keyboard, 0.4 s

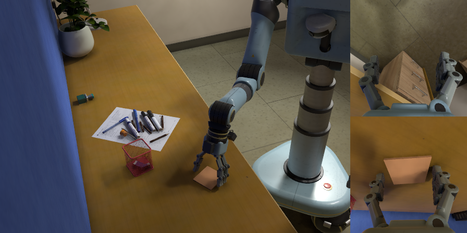R 49 905 858, -22 93 -29, 75 -4 -66, 90. L 502 832 697, 2 100 4, 89 0 -46, 104. Camera 914, -4 60 80, 100 7 0

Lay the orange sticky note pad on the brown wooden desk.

R> d1 r4 w1
